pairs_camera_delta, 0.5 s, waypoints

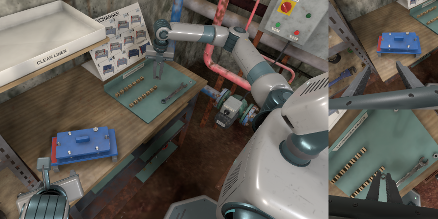R -36 -170 1133, -10 65 75, 99 9 6, 16. L -310 204 641, -37 4 93, 89 -27 36, 76. Base. Camera 848, 11 -65 -75

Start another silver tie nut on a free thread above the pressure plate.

R: position x=-111 y=+95 z=-136 rotation rx=+3.9 ry=-24.8 rz=-28.6 grip=-7 | L: position x=+0 y=+1 z=+0 rotation rx=+0.1 ry=+0.0 rz=+0.0 | base forward=+0 left=+0 turn_left=+0.0
